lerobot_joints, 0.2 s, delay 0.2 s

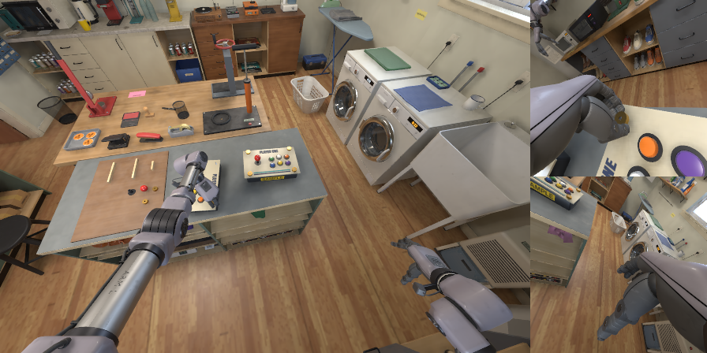R joints -30 65 126 28 -50 44, 399 -420 194, 0 0 -100, 100 0 0, 96, tips 15 -12 123, 26 105 124, 5 106 125, -16 106 122, -40 102 103. L joints 50 13 28 36 -104 -132, 524 338 73, 0 0 -100, 51 86 0, 21, tips 15 -28 125, 22 -65 125, 5 -63 125, -12 -43 56, -28 -40 51. Torso joints 775. Base. Head 11 57. Camera 228 14 855, 53 11 -84, 20 -98 0
{"right_j1.pos": -29.6, "right_j2.pos": 64.9, "right_j3.pos": 126.4, "right_j4.pos": 27.9, "right_j5.pos": -50.3, "right_j6.pos": 44.3, "right_grip.pos": 100, "right_thumb_x.pos": 15.0, "right_thumb_y.pos": -12.1, "right_thumb_z.pos": 123.1, "right_index_x.pos": 25.9, "right_index_y.pos": 105.4, "right_index_z.pos": 124.4, "right_middle_x.pos": 5.0, "right_middle_y.pos": 106.3, "right_middle_z.pos": 125.3, "right_ring_x.pos": -16.1, "right_ring_y.pos": 106.2, "right_ring_z.pos": 121.7, "right_little_x.pos": -39.7, "right_little_y.pos": 102.0, "right_little_z.pos": 103.2, "left_j1.pos": 49.8, "left_j2.pos": 13.1, "left_j3.pos": 28.5, "left_j4.pos": 35.7, "left_j5.pos": -104.3, "left_j6.pos": -131.6, "left_grip.pos": 22, "left_thumb_x.pos": 15.3, "left_thumb_y.pos": -27.6, "left_thumb_z.pos": 124.5, "left_index_x.pos": 22.0, "left_index_y.pos": -64.7, "left_index_z.pos": 125.2, "left_middle_x.pos": 5.0, "left_middle_y.pos": -63.1, "left_middle_z.pos": 125.4, "left_ring_x.pos": -11.8, "left_ring_y.pos": -43.0, "left_ring_z.pos": 55.6, "left_little_x.pos": -27.7, "left_little_y.pos": -39.9, "left_little_z.pos": 51.3, "t1.pos": 774.8, "forward.pos": 0.0, "left.pos": 0.0, "turn_left.pos": 0.0, "pan.pos": 11.4, "tilt.pos": 57.3}

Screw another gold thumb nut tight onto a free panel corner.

{"right_j1.pos": -29.7, "right_j2.pos": 65.0, "right_j3.pos": 126.4, "right_j4.pos": 27.8, "right_j5.pos": -50.3, "right_j6.pos": 44.4, "right_grip.pos": 100, "right_thumb_x.pos": 15.0, "right_thumb_y.pos": -12.0, "right_thumb_z.pos": 123.1, "right_index_x.pos": 25.9, "right_index_y.pos": 105.4, "right_index_z.pos": 124.4, "right_middle_x.pos": 5.0, "right_middle_y.pos": 106.3, "right_middle_z.pos": 125.3, "right_ring_x.pos": -16.1, "right_ring_y.pos": 106.2, "right_ring_z.pos": 121.8, "right_little_x.pos": -39.7, "right_little_y.pos": 102.0, "right_little_z.pos": 103.2, "left_j1.pos": 35.3, "left_j2.pos": 17.8, "left_j3.pos": 55.0, "left_j4.pos": 50.2, "left_j5.pos": -100.7, "left_j6.pos": -101.8, "left_grip.pos": 30, "left_thumb_x.pos": 15.1, "left_thumb_y.pos": -23.4, "left_thumb_z.pos": 124.2, "left_index_x.pos": 22.6, "left_index_y.pos": -70.6, "left_index_z.pos": 125.2, "left_middle_x.pos": 5.0, "left_middle_y.pos": -69.2, "left_middle_z.pos": 125.3, "left_ring_x.pos": -11.7, "left_ring_y.pos": -42.1, "left_ring_z.pos": 57.6, "left_little_x.pos": -27.6, "left_little_y.pos": -39.5, "left_little_z.pos": 52.7, "t1.pos": 774.8, "forward.pos": 0.0, "left.pos": 0.0, "turn_left.pos": 0.0, "pan.pos": 11.3, "tilt.pos": 57.3}
